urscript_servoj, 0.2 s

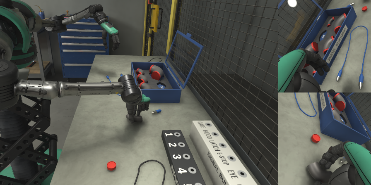R joints 33 82 -36 94 117 -52 -57, 484 -377 24, 6 9 -99, 62 77 11, 33, tips 15 23 124, 24 71 125, 7 71 126, -10 43 56, -22 42 51. L joints 77 52 -55 110 81 -75 5, 505 123 175, 0 1 -100, -67 75 1, 37, tips 15 -21 125, 24 -73 125, 7 -73 125, -10 -40 66, -22 -39 60. Torso joints 241. Base. Camera 245 -994 462, 34 83 -45, 93 -35 5
servoj([0.5771, 1.4229, -0.6298, 1.6441, 2.0496, -0.9040, -0.9956]) # right
rq_move(167) # right
set_thumb([0.015, 0.023, 0.124]) # right
set_index([0.024, 0.071, 0.125]) # right
set_middle([0.007, 0.071, 0.126]) # right
set_ring([-0.010, 0.043, 0.056]) # right
set_little([-0.022, 0.042, 0.051]) # right
servoj([1.3368, 0.9107, -0.9596, 1.9234, 1.4099, -1.3044, 0.0786]) # left
rq_move(155) # left
set_thumb([0.015, -0.021, 0.125]) # left
set_index([0.024, -0.073, 0.125]) # left
set_middle([0.007, -0.073, 0.125]) # left
set_ring([-0.010, -0.040, 0.066]) # left
set_little([-0.022, -0.039, 0.060]) # left
set_torso([0.241])
set_base([0.000, 0.000, 0.0000])

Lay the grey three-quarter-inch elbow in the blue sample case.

servoj([0.5918, 1.4488, -0.6121, 1.6622, 2.0607, -0.9281, -0.9729]) # right
rq_move(153) # right
set_thumb([0.015, 0.020, 0.125]) # right
set_index([0.024, 0.073, 0.125]) # right
set_middle([0.007, 0.074, 0.125]) # right
set_ring([-0.010, 0.041, 0.063]) # right
set_little([-0.021, 0.039, 0.055]) # right
servoj([1.3368, 0.8117, -0.9736, 1.7975, 1.4670, -1.2979, -0.1388]) # left
rq_move(156) # left
set_thumb([0.015, -0.020, 0.125]) # left
set_little([-0.021, -0.039, 0.060]) # left
set_base([0.000, 0.000, 0.0001])
